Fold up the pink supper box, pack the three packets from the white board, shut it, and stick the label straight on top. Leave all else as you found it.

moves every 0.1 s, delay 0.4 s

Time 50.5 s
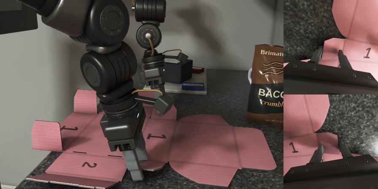C518 R501582379525596510483515403051e439483342 L517582456519596480476485404050e505480520

R506492528508498499495 L495491471492502502496
R506499529506499499500e507503509 L495499471
R505506528 L494506472
R505513525500500500500 L494514475e498510472
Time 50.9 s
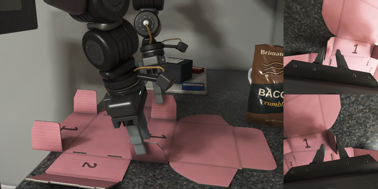C518 R502572387526595516485521403031e440478342 L515572448517595475476479405030e505475519

R504520521498500500500 L496520479e498513474
R503523515 L498523486501500500500
R501523509 L499523492
R501515504 L499515497
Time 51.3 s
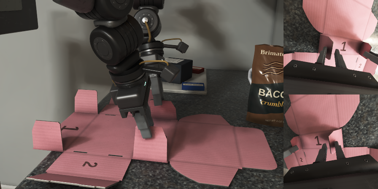C518 R505571398527593524487529405026e442480346 L513571436515593468474472407026e505477513

R500504500 L499504500
R499488494499500501500 L501488506501499499500
R496472487497501502525 L503472513503498500540
R488461483496503503500 L504462520504494502540
